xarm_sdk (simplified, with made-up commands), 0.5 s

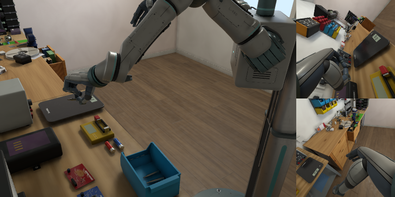R 534 -83 1162, 19 66 -73, 76 -57 -32, 93, tips 15 -10 122, 21 103 119, 4 105 123, -13 105 119, -28 101 98. L 645 377 999, 42 12 -90, -80 51 -31, 0, tips 18 -39 104, 20 -54 103, 7 -33 76, -8 -29 69, -17 -31 61. Camera 268 1044 1407, 18 -86 -48, -98 -20 0
right.set_servo_cartesian([533.9, -82.5, 1161.8, -156.5, -37.6, 38.6])
right.set_gripper_position(850)
right.move_thumb(14.8, -9.7, 122.0)
right.move_index(21.3, 103.4, 119.1)
right.move_middle(3.9, 105.1, 122.9)
right.move_ring(-12.6, 105.4, 119.5)
right.move_little(-28.4, 101.5, 98.4)
left.set_servo_cartesian([645.0, 376.9, 999.4, -161.2, 18.1, -116.5])
left.set_gripper_position(0)
left.move_thumb(17.6, -39.2, 103.8)
left.move_index(20.1, -53.5, 103.1)
left.move_middle(6.7, -33.0, 75.8)
left.move_ring(-7.8, -29.5, 68.7)
left.move_little(-16.8, -30.9, 61.0)

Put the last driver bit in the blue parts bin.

right.set_servo_cartesian([534.3, -82.4, 1161.6, -156.5, -37.6, 38.6])
left.set_servo_cartesian([538.8, 444.8, 997.7, -169.1, 21.5, -126.5])
left.move_thumb(17.7, -43.0, 101.6)
left.move_index(20.6, -49.8, 100.9)
left.move_middle(6.7, -33.0, 73.4)
left.move_ring(-7.9, -29.4, 65.8)
left.move_little(-16.1, -31.1, 60.8)
